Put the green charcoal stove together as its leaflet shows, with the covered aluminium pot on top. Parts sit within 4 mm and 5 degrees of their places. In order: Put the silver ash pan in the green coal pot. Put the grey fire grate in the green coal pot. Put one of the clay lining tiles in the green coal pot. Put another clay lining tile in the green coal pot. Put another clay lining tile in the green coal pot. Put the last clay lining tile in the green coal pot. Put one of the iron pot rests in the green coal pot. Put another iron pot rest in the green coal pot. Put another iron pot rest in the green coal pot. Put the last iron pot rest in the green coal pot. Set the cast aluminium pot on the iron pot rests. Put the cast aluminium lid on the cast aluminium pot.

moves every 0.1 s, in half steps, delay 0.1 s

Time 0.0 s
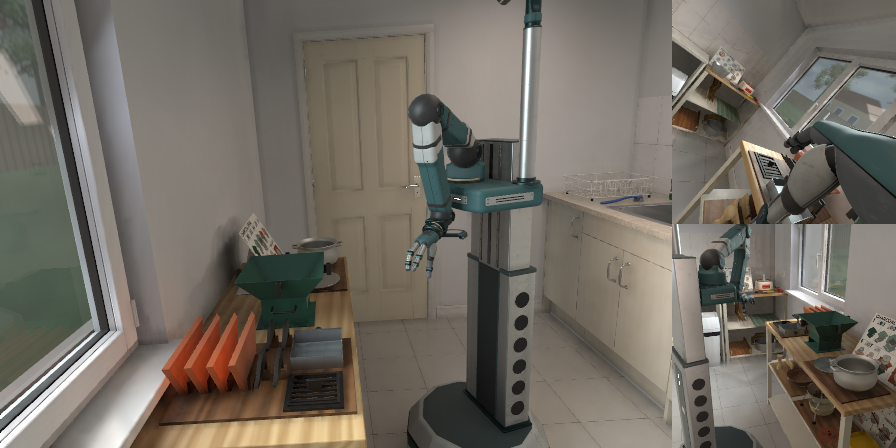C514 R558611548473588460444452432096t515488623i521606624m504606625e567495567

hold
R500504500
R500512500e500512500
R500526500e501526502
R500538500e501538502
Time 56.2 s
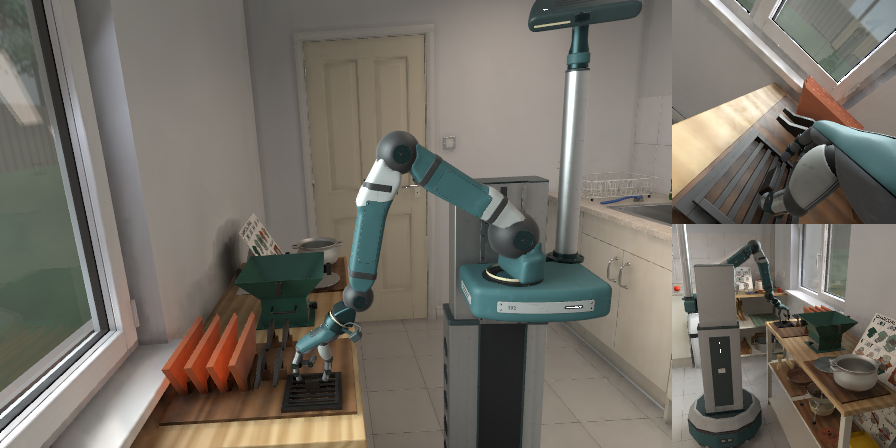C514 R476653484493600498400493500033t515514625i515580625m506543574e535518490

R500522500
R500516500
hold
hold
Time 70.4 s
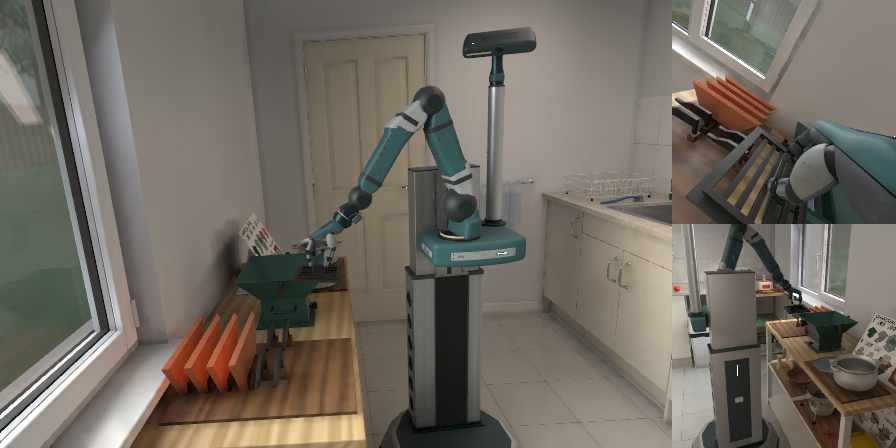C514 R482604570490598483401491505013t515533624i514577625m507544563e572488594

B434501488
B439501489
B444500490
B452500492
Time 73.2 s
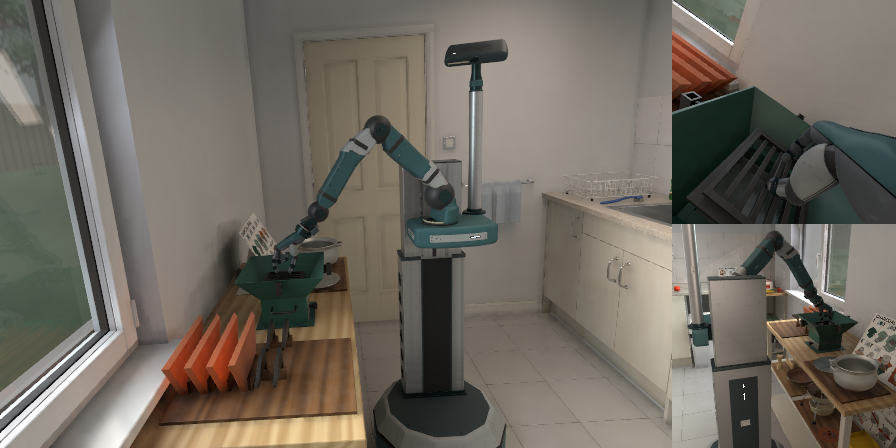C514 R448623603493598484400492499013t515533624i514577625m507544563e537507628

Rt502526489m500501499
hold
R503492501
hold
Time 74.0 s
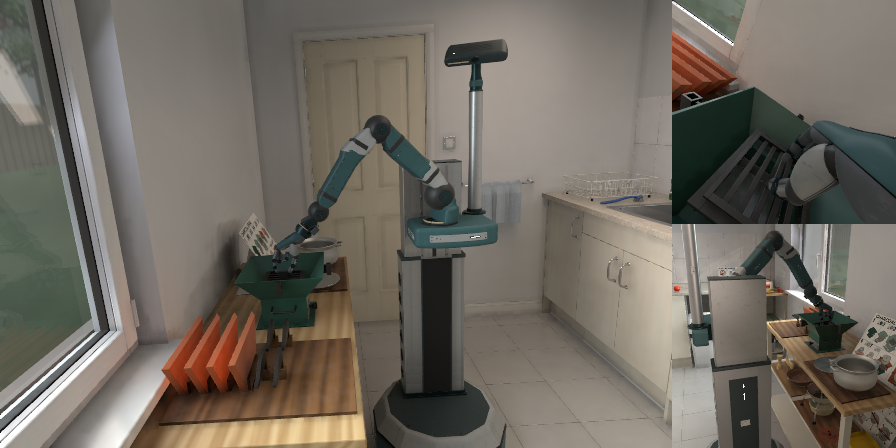C514 R449622603492598483400492499013t514533624i514577625m507545563e538507628

R500520500500500496500
R500520500501500497500
R501516502501500497500
R500512500
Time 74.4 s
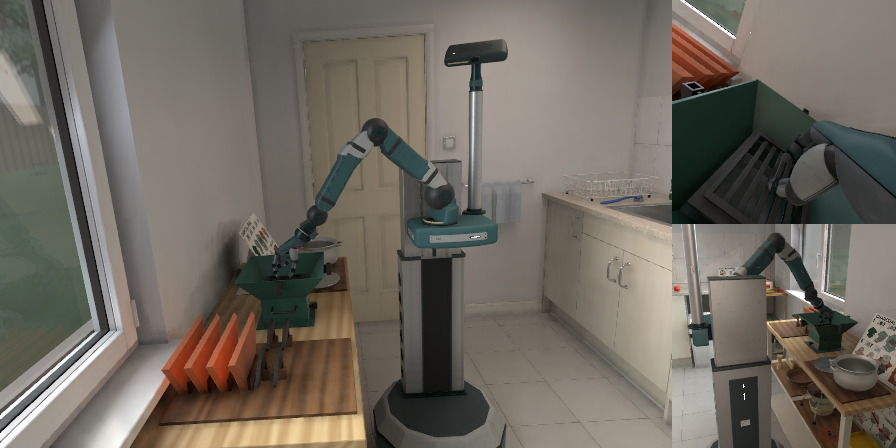C514 R448627603495599484400495499013t514533624i514577625m507545563e535509627

R502510499
R502514499t502520493i503480496
Rt501507498i501493499
R501500502t500499500i500501500
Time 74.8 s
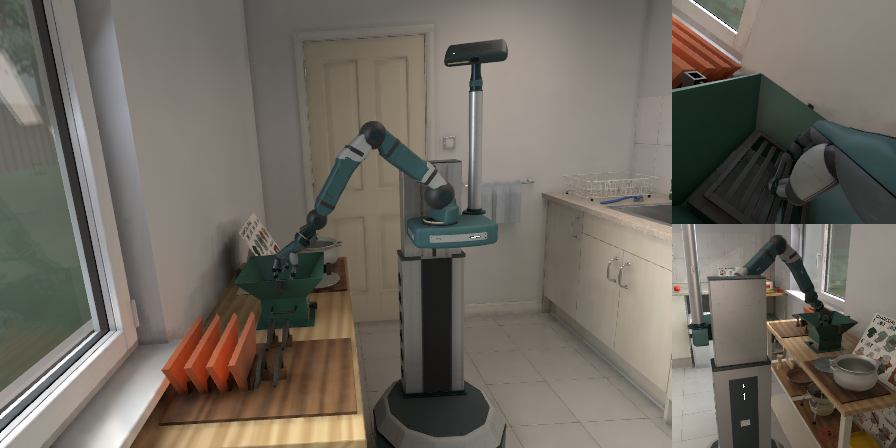C514 R448631603496599484400496499013t514533624i514577625m507545563e533512627

Rt500497500i500503500
Rt500495500i500505500
Rt500477500i500514500m500499505
Ri500510500m500498507
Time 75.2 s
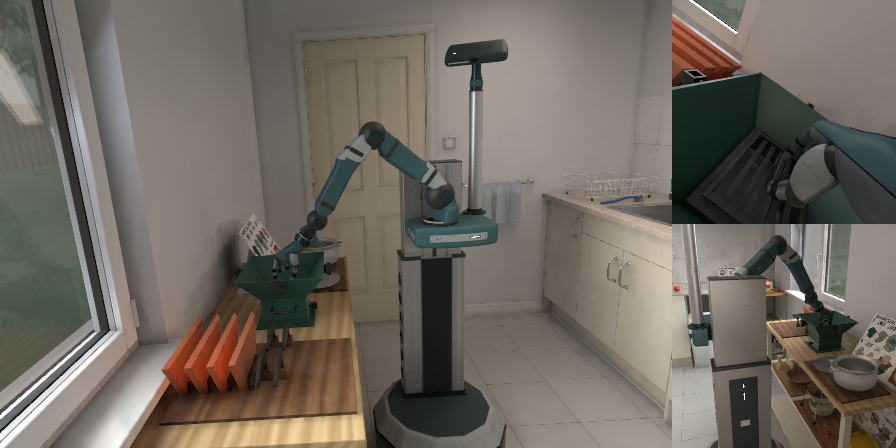C514 R448631603496599484400496499019t514529624i515581625m507545563e533512627

Rt501484500i501503500m500499508
Rt501495500i501494500m500500506
Rm500500505
hold
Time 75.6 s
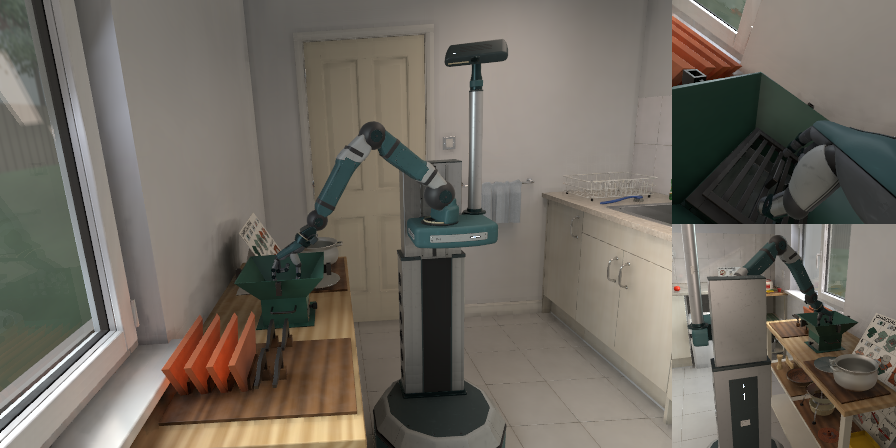C514 R449631603496599484400496499042t515509625i515588625m507544571e533512627

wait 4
R499500498
hold
R500500500
hold
R500496500
R500476500
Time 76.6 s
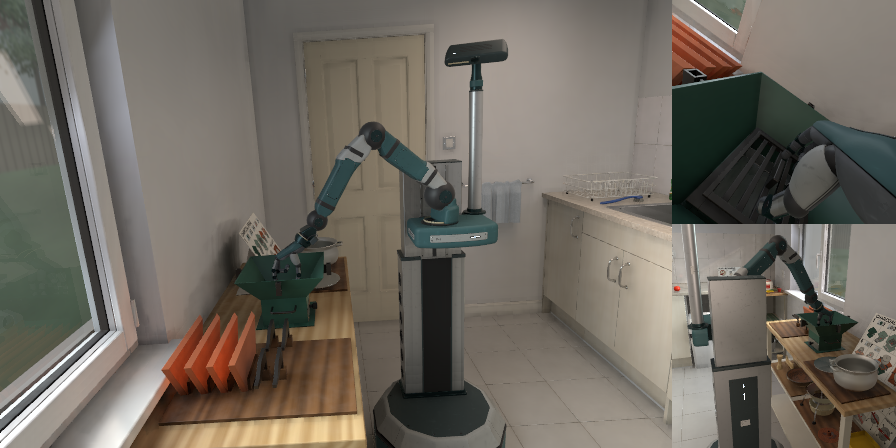C514 R448631603496599484400496499040t515509625i515584625m507543574e532512627

R500450500
R500424500
R500410500
R502418499
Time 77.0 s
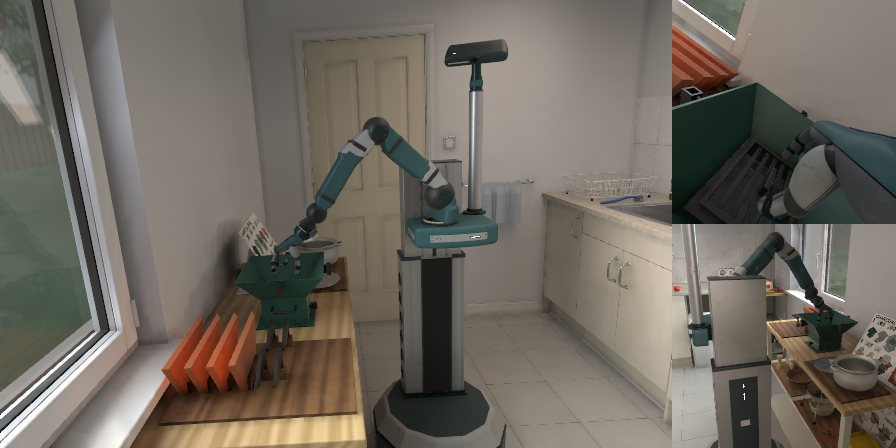C514 R448620603496599484400495499040t515509625i515584625m507543574e540505628

R502438499
R500468500
hold
R499500498
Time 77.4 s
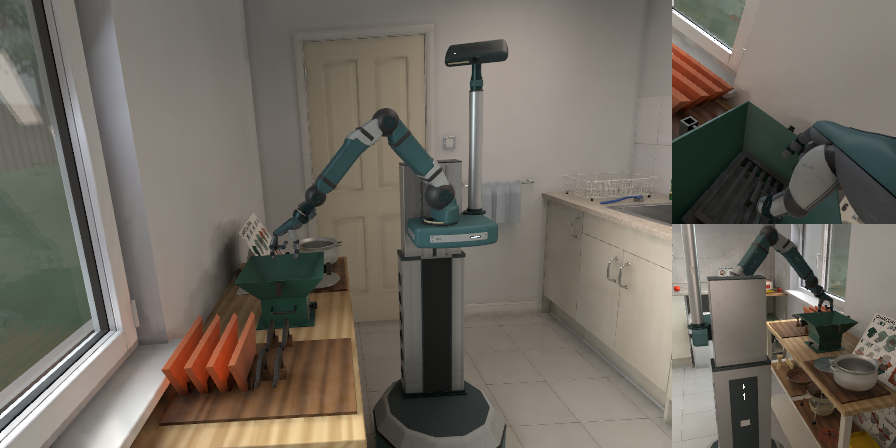C514 R449609603496599484400496499040t515509625i515584625m507543574e544501629

hold
hold
hold
Ri500501500m500500501
Rt500495500i501507501m499501512
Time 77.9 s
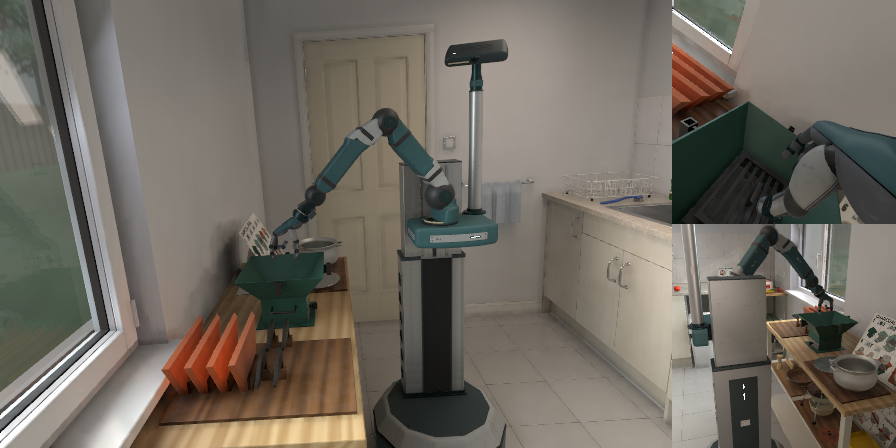C514 R448609603496599484400496499040t515509625i515584625m507543574e544501629

Rt500488500i503514500m498512532
Rt500482499i505515500m498539547
Rt500483498i505514498m498559538
Rm500544519
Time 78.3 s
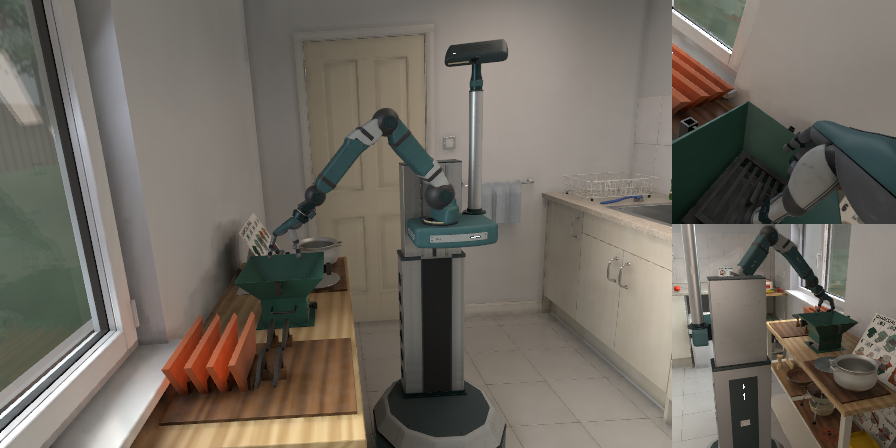C514 R448609603496599484400496499073t515495625i519600626m504565616e544501629

Rm500525502
Rm500512499
hold
R497500488498500501500t500511501i500488500m500488500
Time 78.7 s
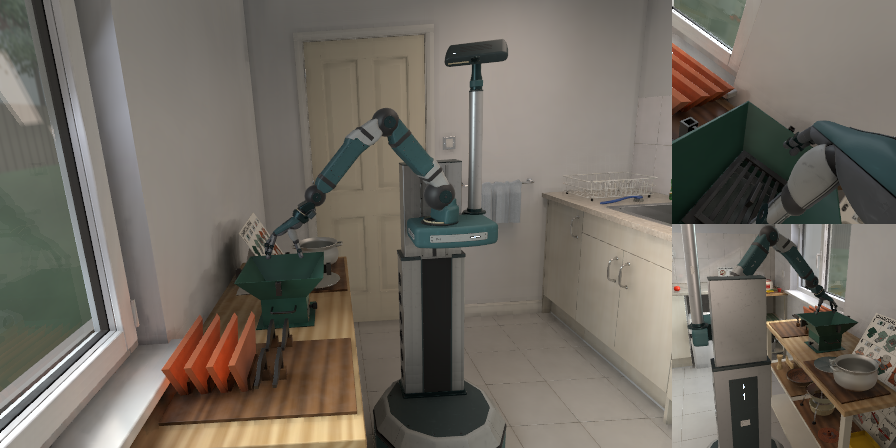C514 R448609603496599484400496499096t515488623i521604625m504605625e544501629

R493500466496500502500m500488500
R488500435490498502500t500515501i500488500m500489500
R482500405486498502500t500512500i500489500m500488500
R480502386484498503500t500513500i500487500m500488500
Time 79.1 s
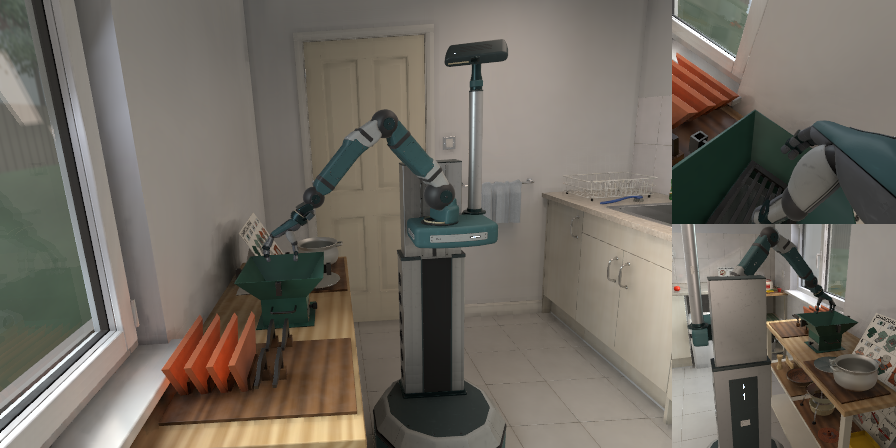C514 R446609591495597478400494499071t515503624i521589625m504591626e542503625

R480502379482500504500t500513500i500488500m500488500
R479502378479500503500t500512500i500489500m500488500
R478500376479500503500t500510500i500488500m500488500
R478502376478500501500t500509500i500489500m500488500
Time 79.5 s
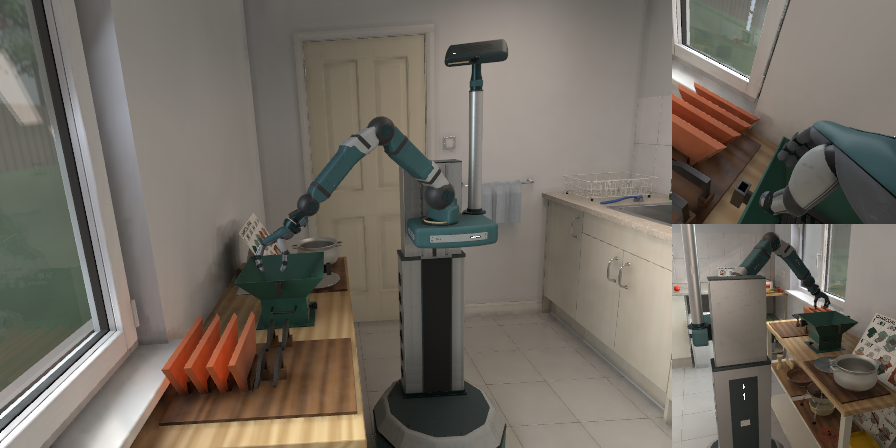C514 R441609566493594465400493499041t515518624i521573626m504574626e538510615

R478502376478502501500t500509500i500494500m500494500
R478508376478502501500t500505500i500499500
R478514376479502498500t500505499i500494499m500497499
R479524378479502498500t500503500i500498500m500498500
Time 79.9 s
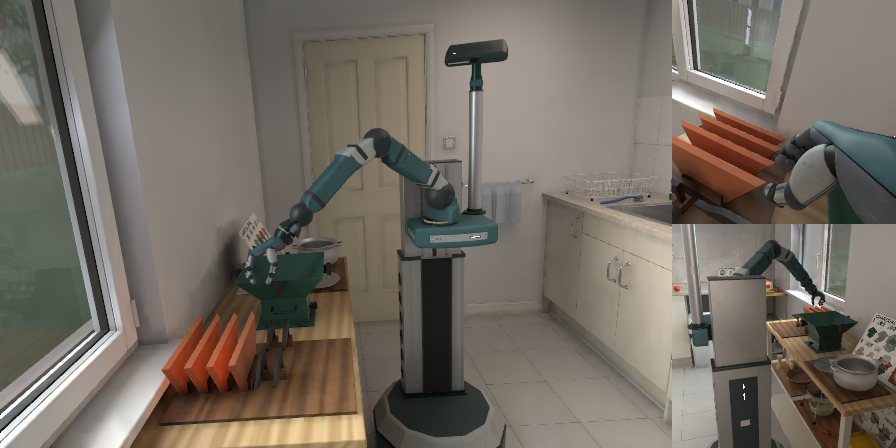C514 R437610543493589454400493501028t515525624i521568626m504568626e534517607

R479536382479502498500t500507499i500495499m500497499
R481544388479502498500t500501500i500502500m500499500
R481550392479504498500
R481546407482502499500
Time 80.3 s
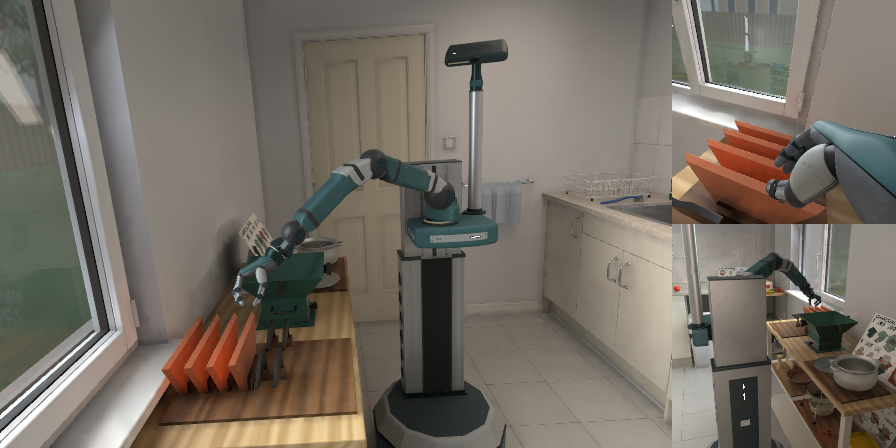C514 R433617518495582443400496503020t515530624i521564625m504565625e529534596

R486536432487502500500
R490520460491502500500
R497508484
hold
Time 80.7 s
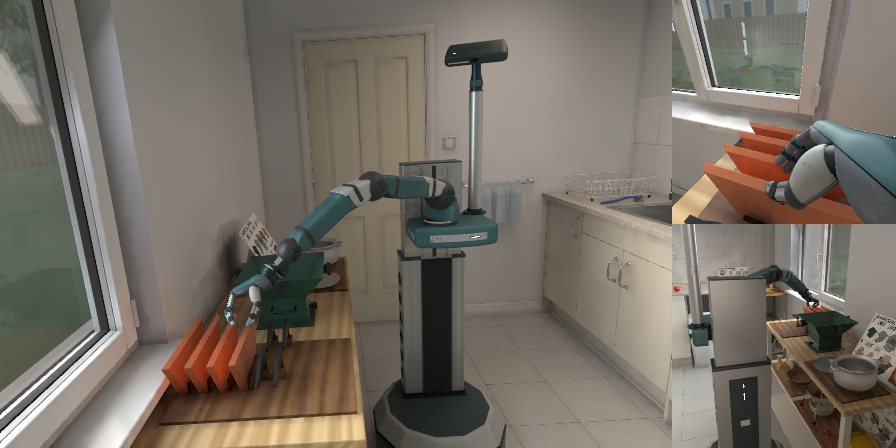C514 R431624505495577436400497504023t515528624i521566625m504565625e527551589

hold
hold
hold
R502518499
R502536499
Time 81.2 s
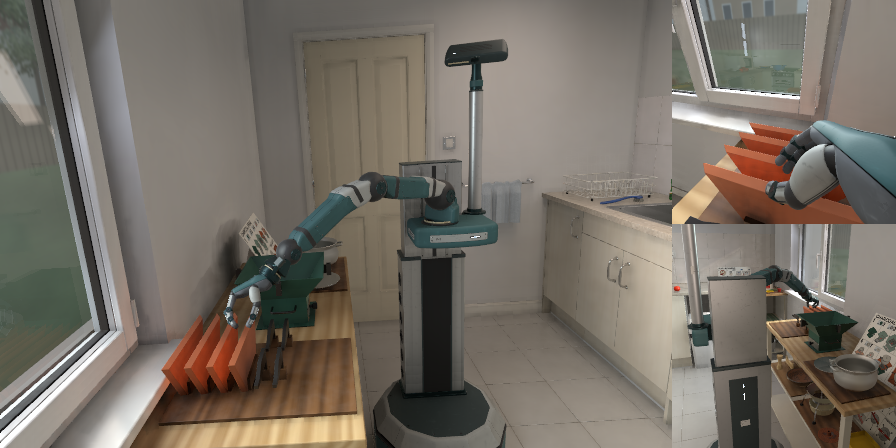C514 R431624506495577436400497505023t515528624i521566625m504565625e527551589

R502544499
R502540499
R503536501
R503532501
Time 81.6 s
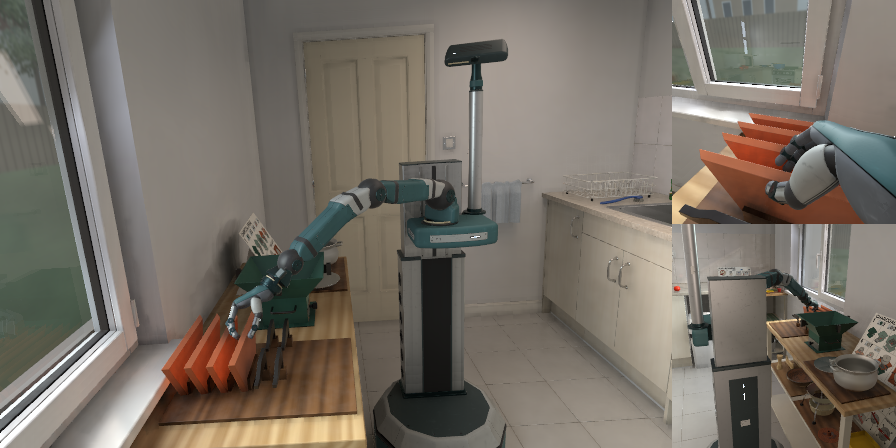C514 R431633505495577436400497504023t515528624i521566625m504565625e526558588

R500520500
R500508500
Rm500501500
Rt500504500i500496500m500496500
hold
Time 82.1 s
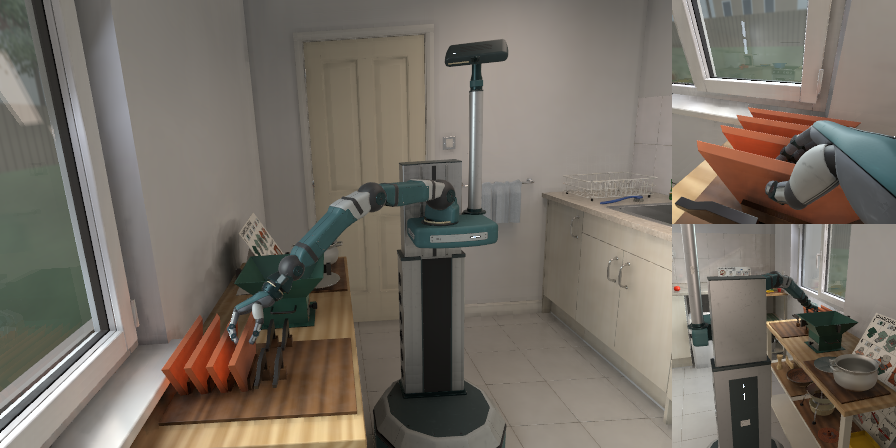C514 R431636505495577436400497504022t515528624i521566625m504565625e526560588

Ri500496500m500496500
Rt500503500i500496500m500496500
Rt500503500i500496500m500496500
Rt500503500i500496500m500496500
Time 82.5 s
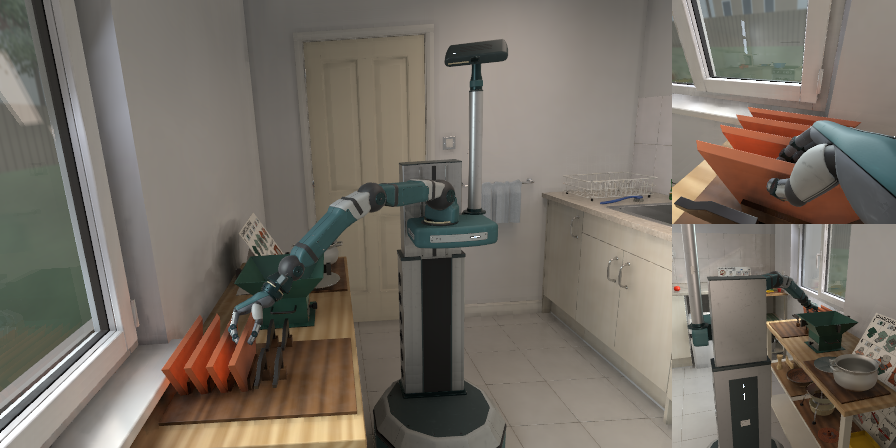C514 R431636505495577436400497504014t515532624i521562625m504560625e526560588

Rt500503500i500496500m500501500
Rt500499500i500495500
Rt500505499i500497499m500497499
Rt501517494i499490495m500493497
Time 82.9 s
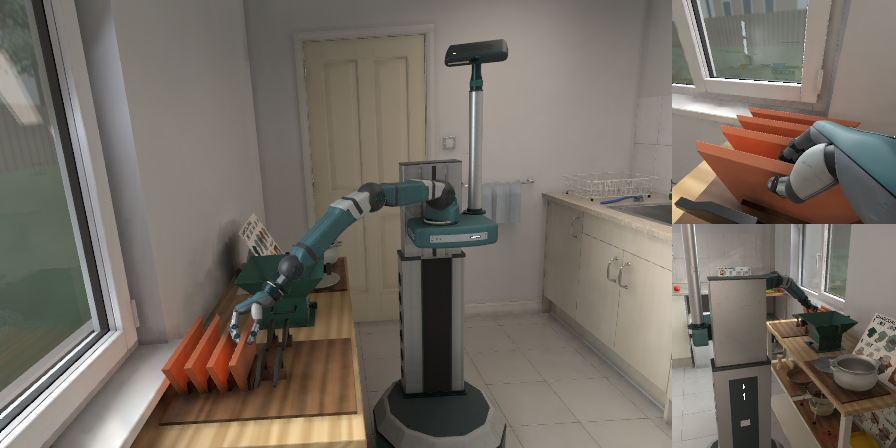C514 R431636506495577436400497504010t515533624i521558626m504560625e526560588

Rt503529488i499484492m500489496
Rt504531486i499481491m500490495
Rt504529486m501489495
hold
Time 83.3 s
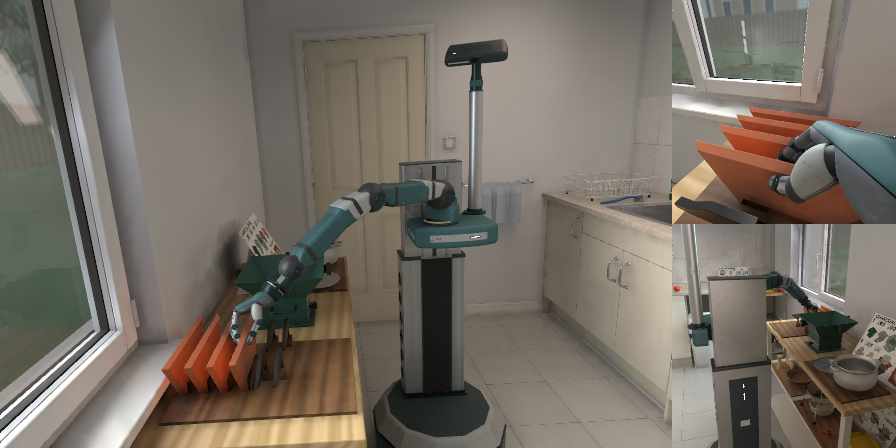C514 R431636506495577436400497504006t516536624i525556625m504557625e526560588

hold
Rm500491496
hold
R499492498
R497470499
R497440499
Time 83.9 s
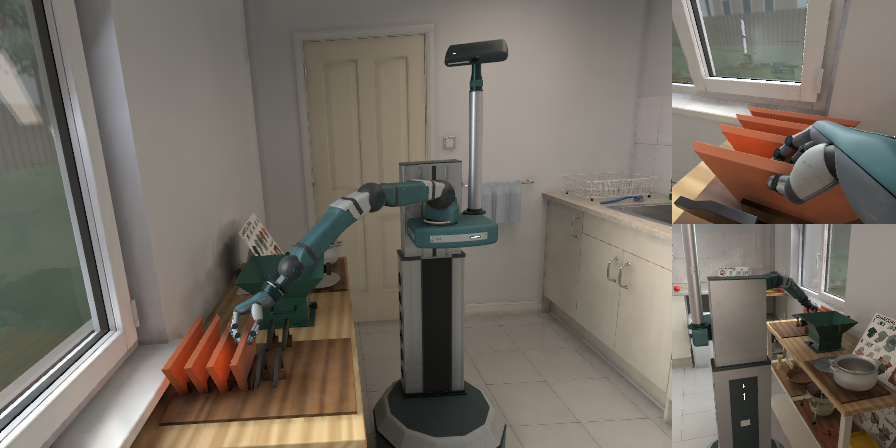C514 R431636506495577436400498505006t516535624i528555624m504556625e526560588

R496408500t504531486i491482491
R496388502499500503500
R496372500
R497370508499502498500t507531485m501488494
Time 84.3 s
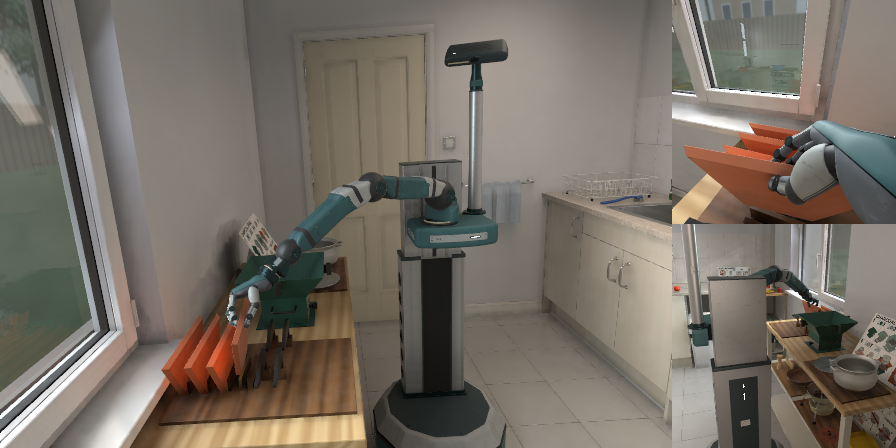C514 R430618506494576436400497505006t514535624i528553624m504558625e528546590

R493384538497510493500
R487408577495518489500
R482432605491524486500t508531485i492483491
R482448618490530483500
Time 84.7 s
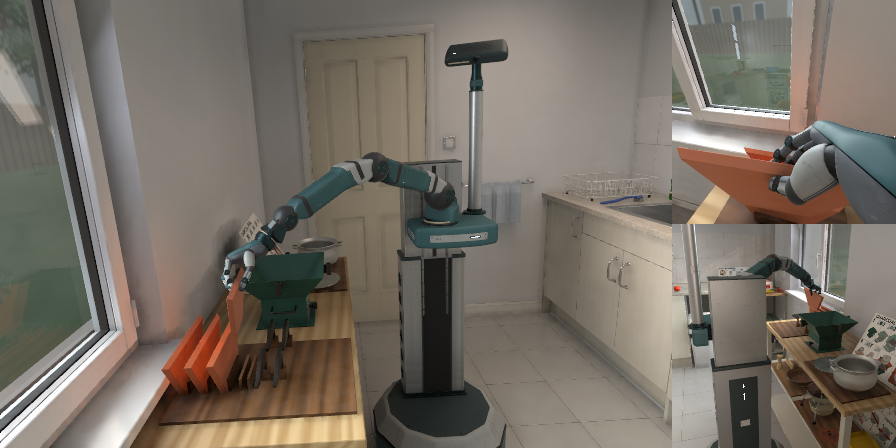C514 R428598513493575435401501511006t514535624i528553624m506558625e530534595

R485458626489532481500
R484460628489534481500t510531486i497483492
R488466631489534481500
R493470633487534482500
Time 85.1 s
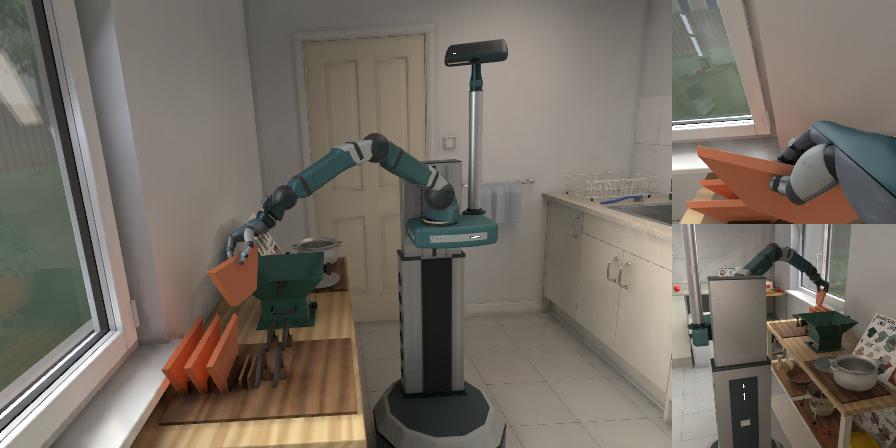C514 R425589538487571431407515532006t514535624i522555624m506557625e533520607

R500478634487536482500t509531485i495481490
R505482634487538482500
R511488634487538482500
R516494634487538482500t510531485i499483492m499490495
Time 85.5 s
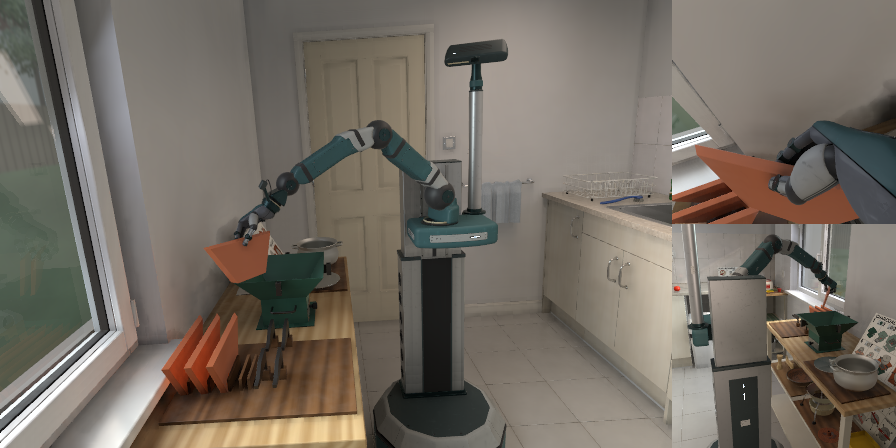C514 R424584564478567429421530553006t514535624i521555624m506557625e537510618

R520498634485540483500
R520500634486542484500
R524502634486542484500i495481491
R530506632485544483500i494480490
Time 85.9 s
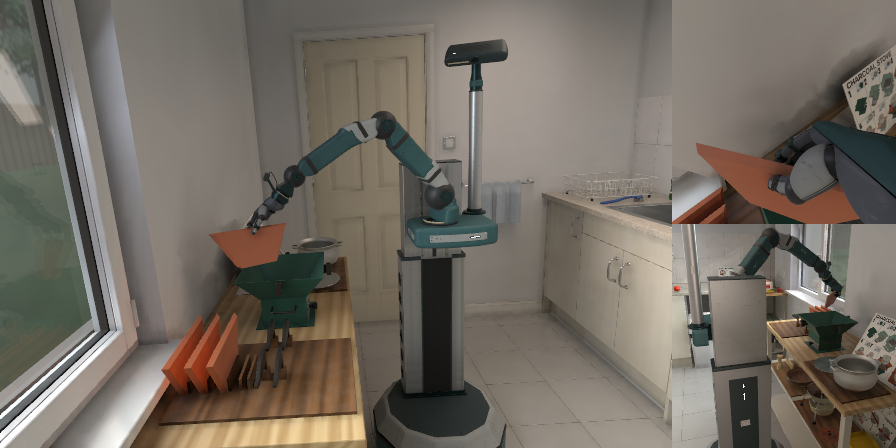C514 R427583595464562431445546570006t516535624i526555624m504557625e544501630

R538508630484544483500
R543512628484544485500i497482491
R551518624484546485500
R555522618484546485500
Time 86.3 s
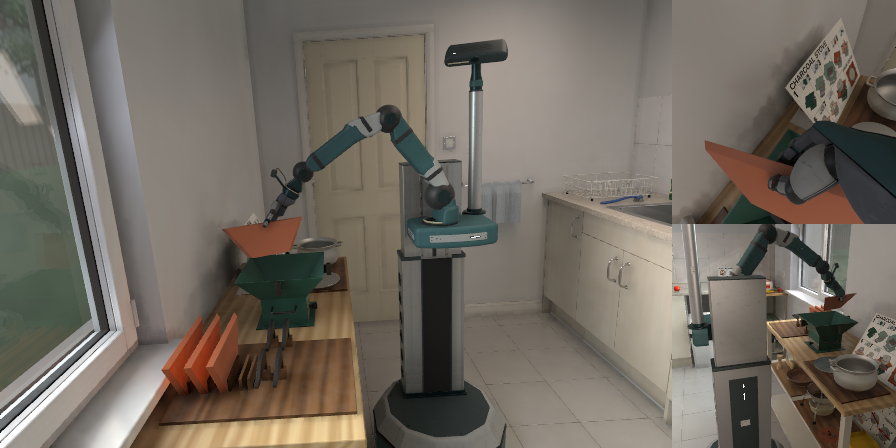C514 R433585618451560436470557576006t516535624i522556625m504556624e549498635

R553522610485544487500t509532485i493480490
R550520598487540491500
R540516576490530492500
R526510552493522494500i497481491
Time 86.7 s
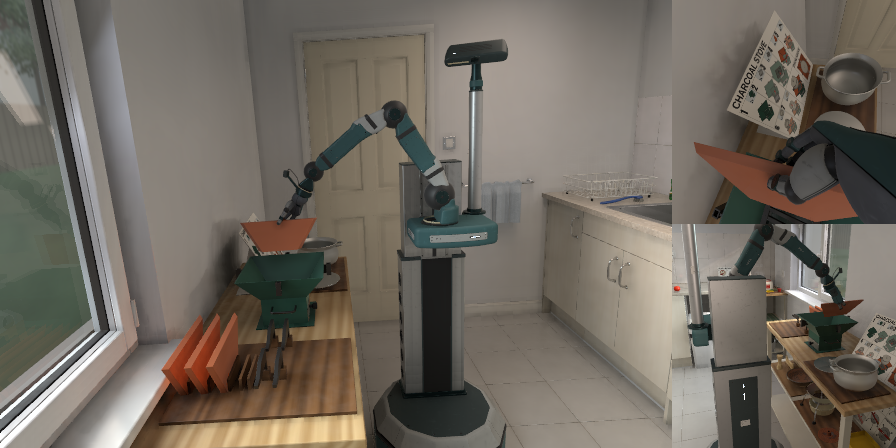C514 R444590643437558448501567574006t516535624i522555625m504557624e555494642

R513504527
R504502509499504498500i500483492m501489495
R501498502t507531485i504486495m501491496
R502498499t504530485i503484494
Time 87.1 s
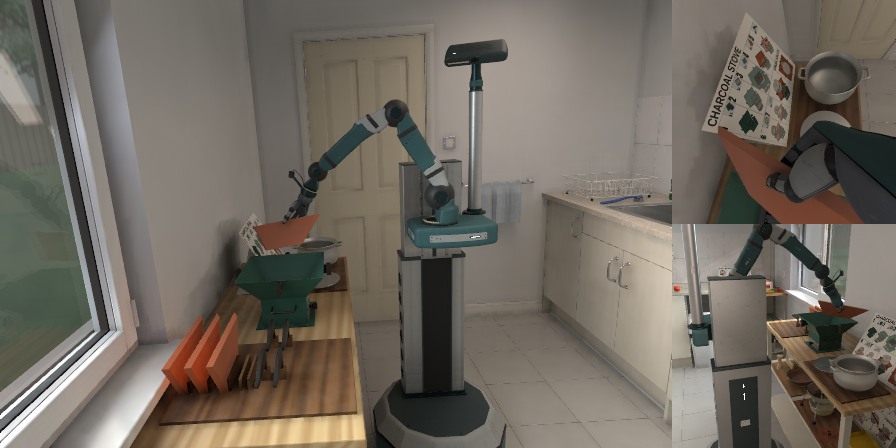C514 R446591648435558452508569572004t522536624i519557625m504554623e555494643

Rt500529486i499480491m500494497
hold
hold
R501496497498500501500t501528486i503482492m501492496
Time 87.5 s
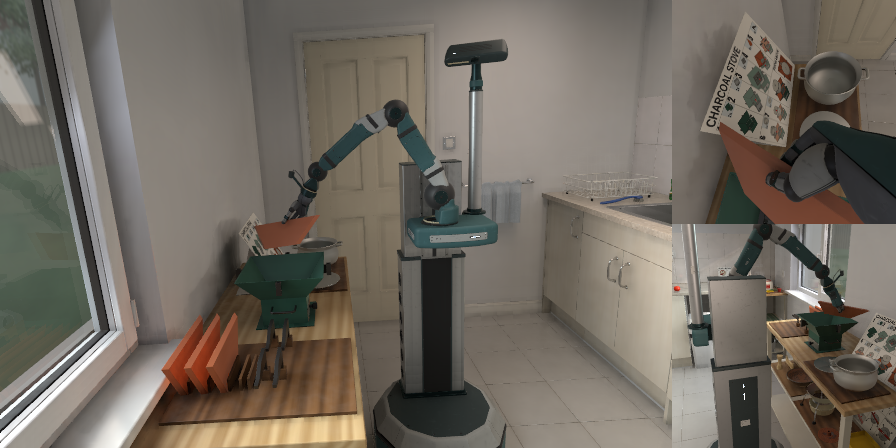C514 R446591648435558452508569572004t521537624i517558625m504555624e555494643

hold
R500496496
R501496493t499528486i501480491m500492496
hold
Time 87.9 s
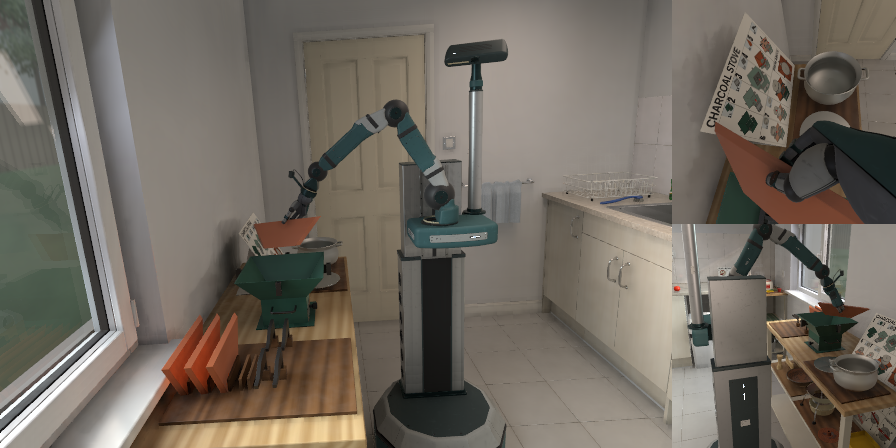C514 R446591648435558452508569572005t520537624i520558625m505556624e555494643

hold
hold
R499508494504490500500
R498522492509480500500
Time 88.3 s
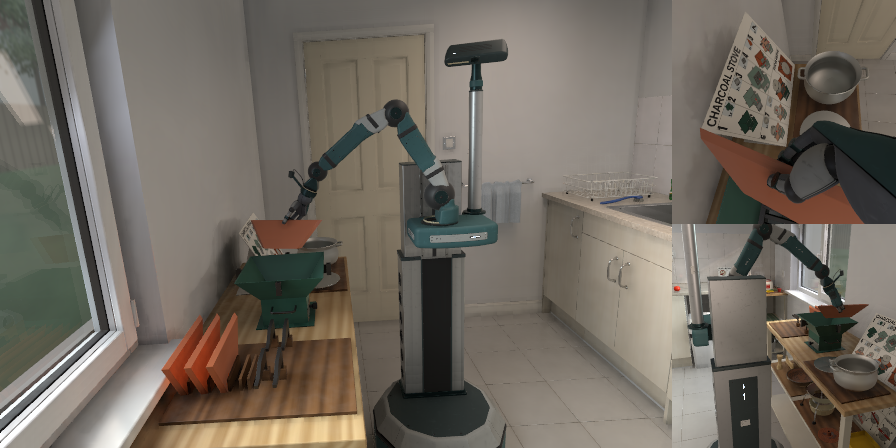C514 R446590648435558452508569572006t518536624i521557625m505558625e555494643

R498532490513472500500
R499536487516470501500
R500540485514472502500
R499542483510478502500t500528486m500489495
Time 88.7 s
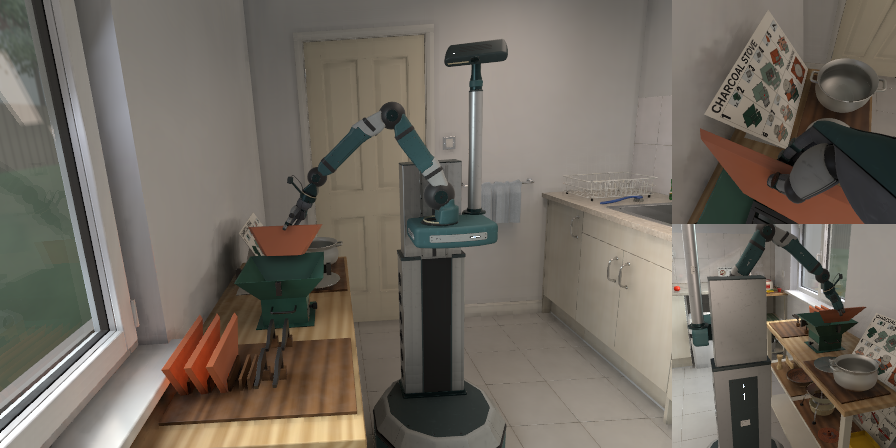C514 R446597646444563447495562579006t518536624i521557625m505558625e551496643

R501544482505486502500
R502544481503492501500
R502544481500496500500
R501540482500496500500t500522491i499485494m500492497
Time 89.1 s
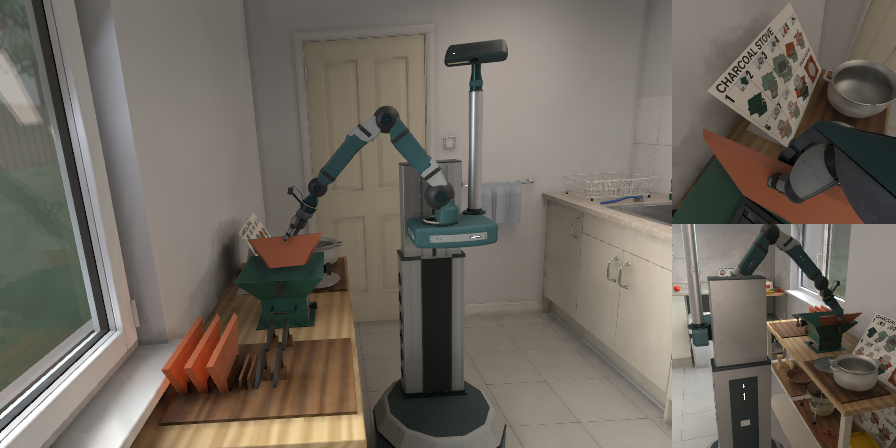C514 R446607643449566444485557581006t518536624i521557625m505557625e546499643

R500522487t499508497i500495498m500498499
Rt499499500i500501500m500502500
Rt499497500i500503500m500504500
Rt499495500i500504500m500505500
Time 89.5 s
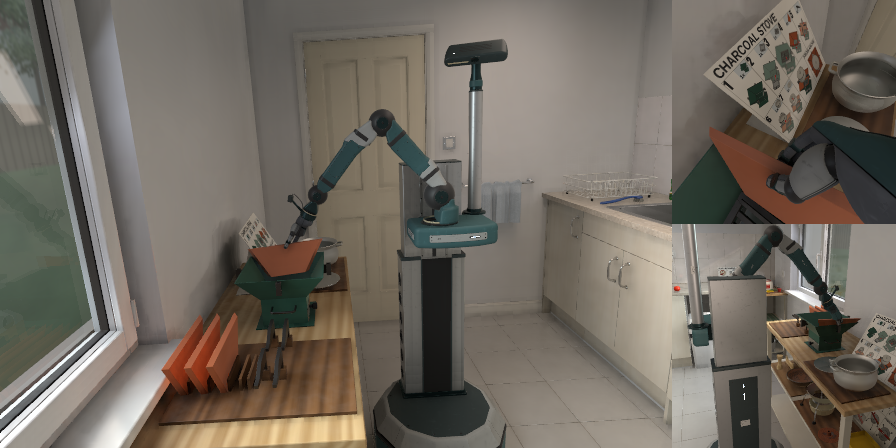C514 R446613640451566443483557580008t518535624i521559625m504558625e543501642

R501500497t499494500i500505499m500506500
Rt498495500i500504500m500505500
hold
Rm500503501
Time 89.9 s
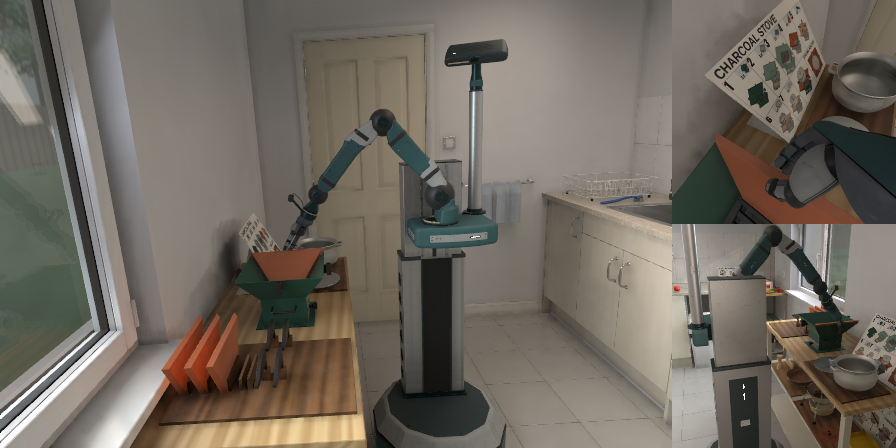C514 R446612640450566443483557580019t517529624i521564625m504564625e543501642

Rt499500501
R501502502m499502501
hold
hold
Rm500503501
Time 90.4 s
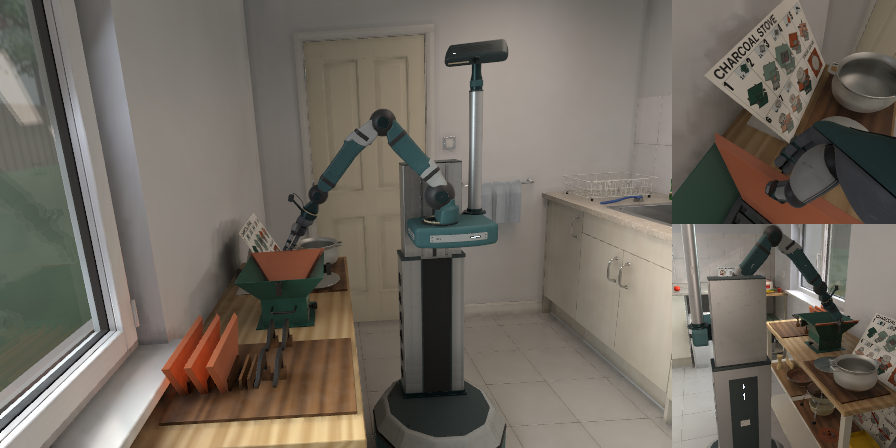C514 R446612640450566443483557580021t515529625i521565625m504564625e543501642

hold
R501492506500502500500
R500472520500504500500m499504502
R500454524500506500500m500501501
R499444518m500498500
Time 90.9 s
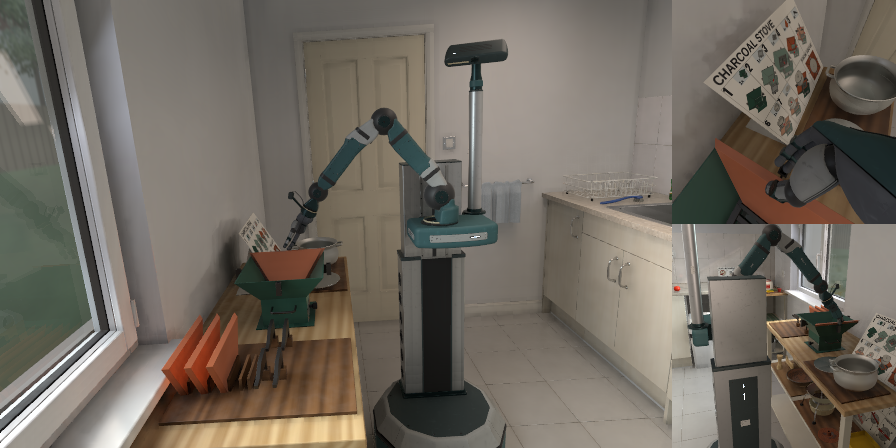C514 R446609643449566444485557581022t515529625i521565625m504568626e545500643

R500456509
R499478503m500498499
hold
hold
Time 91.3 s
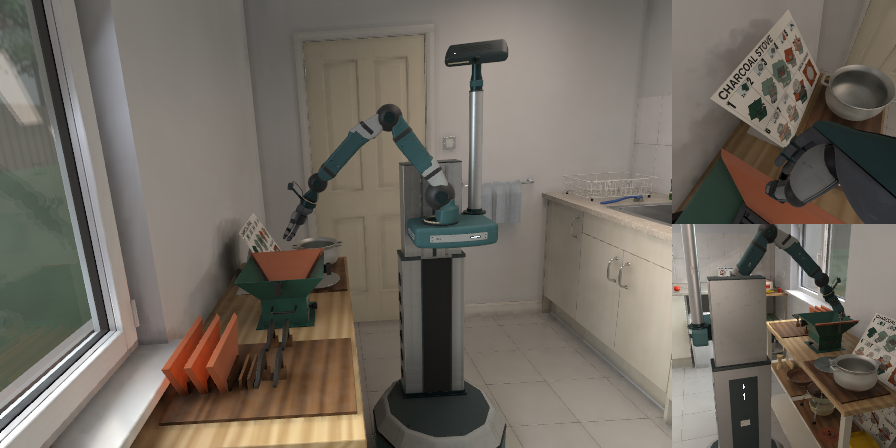C514 R446601645449566445486557581021t515529625i521565625m504565625e549497643

hold
B502500501
B510500502
B520500505
B531500507
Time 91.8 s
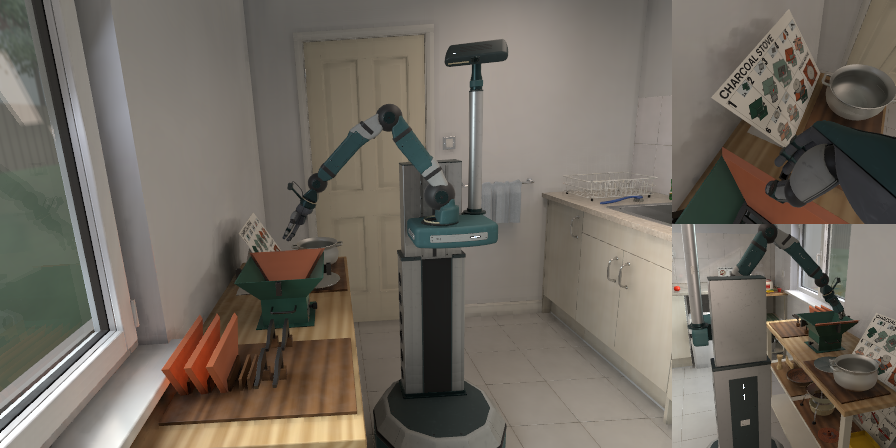C514 R446601642449566444485557581021t515529625i521565625m504565625e549497639

B541500510
B551501512
B558501515
B564501515
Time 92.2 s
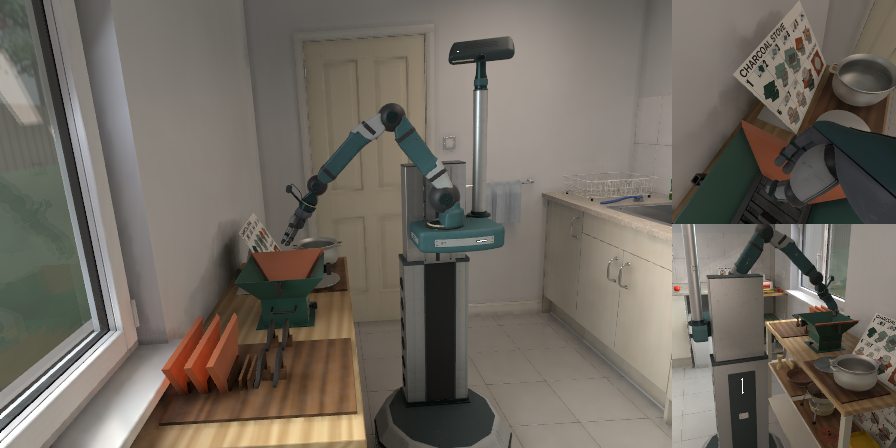C514 R447602623450566443483557580021t515529625i521565625m504565625e550497625

B568501515
B570501516
B571501516
B570501516
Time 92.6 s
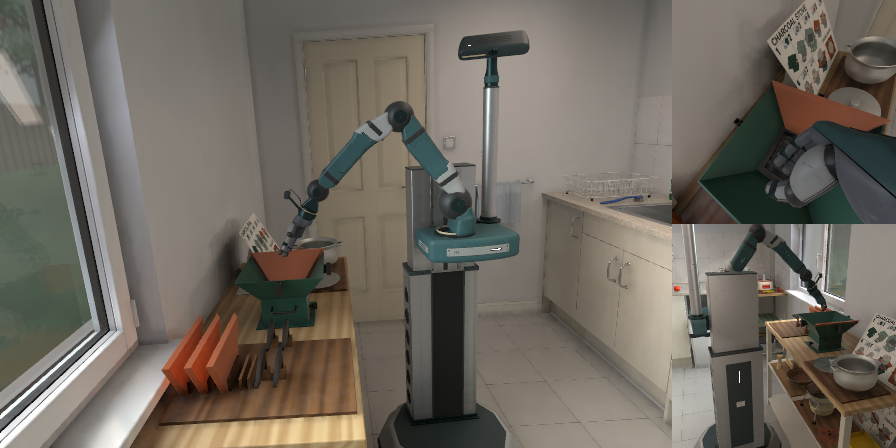C514 R450602589453566441480557580021t515529625i521565625m504565625e552497595

B566501516
B561501514
B555501512
B547501510
